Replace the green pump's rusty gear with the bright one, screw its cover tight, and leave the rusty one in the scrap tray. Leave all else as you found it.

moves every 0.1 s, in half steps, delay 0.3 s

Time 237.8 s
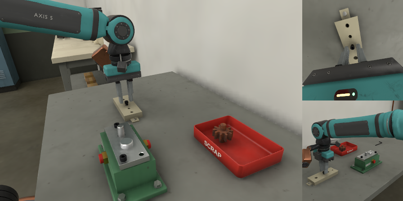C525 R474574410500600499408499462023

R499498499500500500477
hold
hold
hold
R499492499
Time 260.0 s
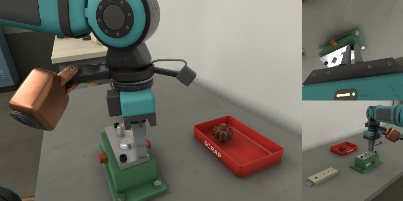C525 R492561327500600499511499401011

hold
R497496500500500500510
R497496500500500500508
hold
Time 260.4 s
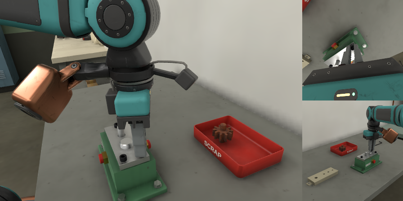C525 R492561327500600499500499400011

hold
R497498500500492500500
R497498500500454500500
R497498500500412500500
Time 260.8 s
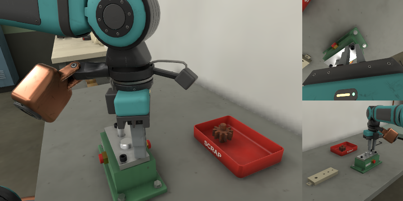C525 R492561326500600499500499400019

R497498500500376500500
R499498501500360500500
R499498501500354500500
R499498501500352500500
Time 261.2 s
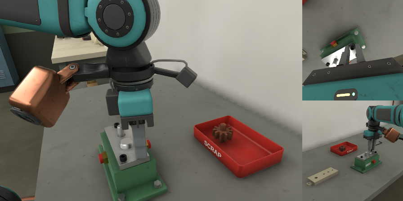C525 R492561326500600500518500402019

R497498500500350500500
R496498501501350499500
R496496501501350499500
R497496500500350497500
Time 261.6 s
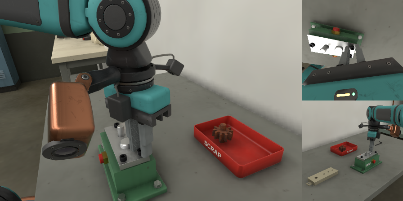C525 R492561326500600500581500441019

R497496500500350497500
R497498500500350497500
R497498500500350500500
R497498500500352500500
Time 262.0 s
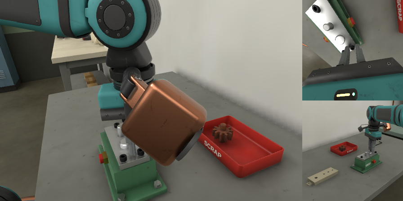C525 R492561327499600500598500518019

R499498501500352500500
R499498501501350499500
R499498501501350499500
R497498500501350499500
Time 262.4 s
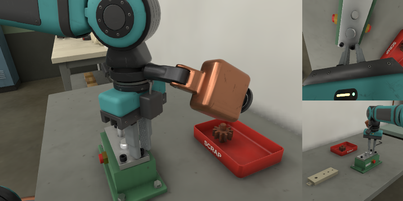C525 R492561326500600500555500583019

R497496500500350500500
R497496500500350500500
R497496500501350501500
R497498500501352501500
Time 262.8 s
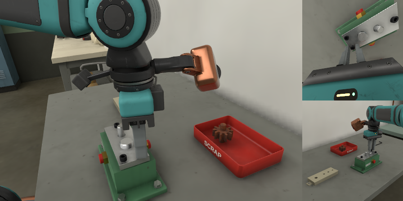C525 R492561327500600500478500598019

R497498500501352501500
R497498500500350500500
R497498500500350500500
R497498500500358500500
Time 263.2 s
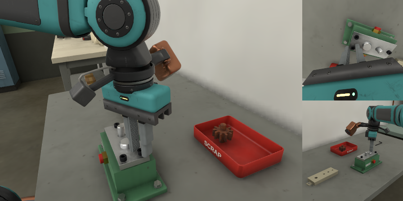C525 R492561326500600500414500552019

R499498501500396500500
R499498501500438500500
hold
R496496501499492501481
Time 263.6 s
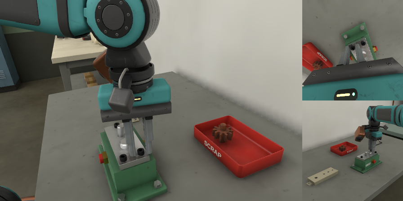C525 R492561326500600500403500475019

hold
R497496500500500500500
hold
R497496500500508500500
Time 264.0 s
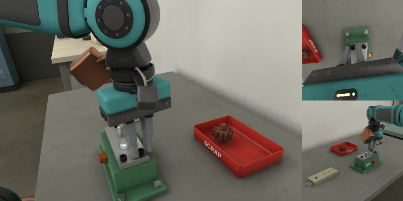C525 R492561326500600500413500450011

R499498501500544500500
R499498501500588500500
R499498501500622500500
R499498501500640500500
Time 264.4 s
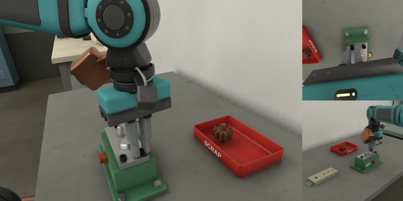C525 R492561326500600500412500452011

R499498501501646499500
R499498501500648497500
R499498501500650497500
R499498501500650497500
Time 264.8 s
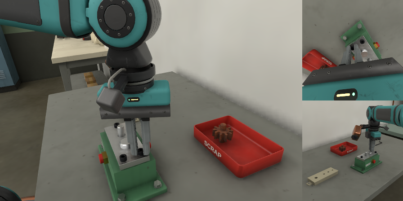C525 R492561326499600500401499512011

R499498501499650499500
R499498501499650499500
R500498500499650499500
R500498500499650499500
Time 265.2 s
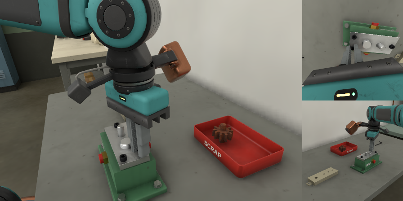C525 R492561326499600500440499580011

R500498500499650499500
R500498500499650499500
R500498500499648499500
R500498500497648500500
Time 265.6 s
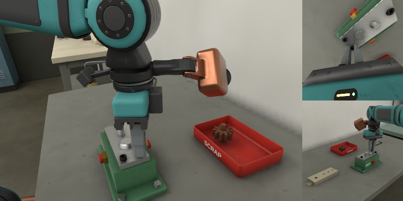C525 R492561327499600501516499599011

R499498499497650500500
R499498499497650500500
R499498499497650500500
R499498499499650501500
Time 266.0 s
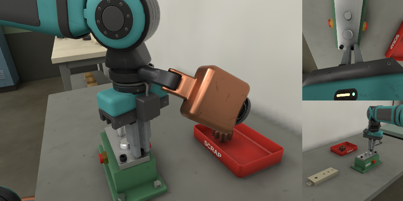C525 R492561327500600501582500557011

R499498499500650500500
R499498499500650500500
R499498499500650500500
R497498500499650501500
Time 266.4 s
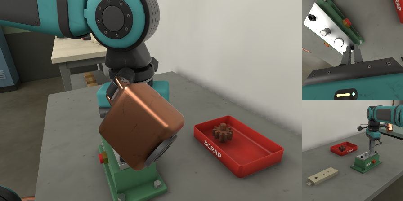C525 R492561327500600500598500480011

R497498500499648501500
R497498500500642500500
R497498500500604500500
R497496500500562500500
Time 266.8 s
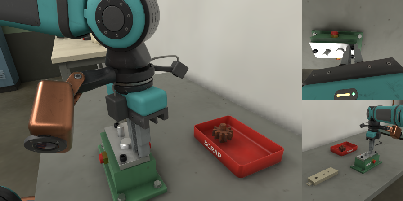C525 R492562327500600500553500415011

hold
hold
hold
hold
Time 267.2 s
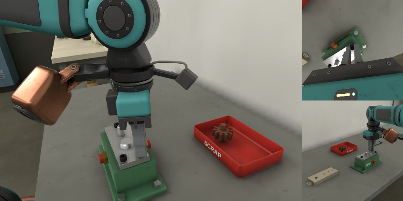C525 R492562327500600499502499400011

R497496500500500500510
R497496500500500500508
hold
hold
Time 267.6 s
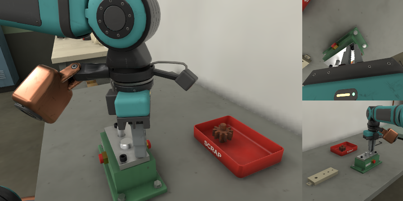C525 R492562327500600499500499400011

R497498500500492500500
R497498500500454500500
R497498500500408500500
R497498500500372500500
R499498501500356500500
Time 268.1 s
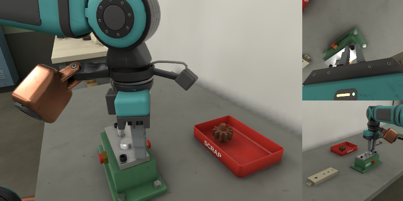C525 R492561326500600499500499400019

R499498501500350500500
R499498501500346500500
R497498500500346500500
R496498501501344499500
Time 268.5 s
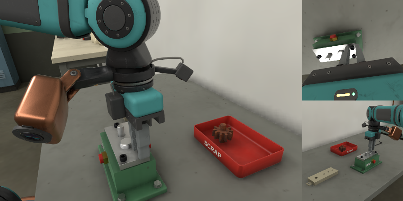C525 R492561326500600500553500415019

R496498501501346499500
R497496500500346497500
R497496500500346497500
R497496500500344497500
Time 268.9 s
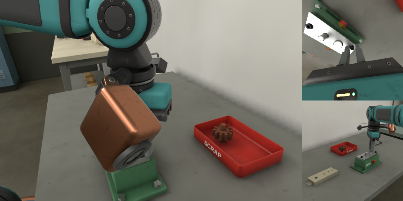C525 R492562326499600500598501482019

R497498500500344500500
R497498500500346500500
R499498501500346500500
R499498501501346499500
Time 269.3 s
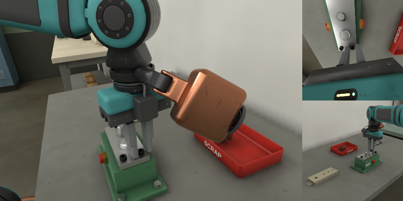C525 R492561326500600500580500561019

R497498500501346499500
R497498500501346499500
R497496500500346500500
R497496500501344501500
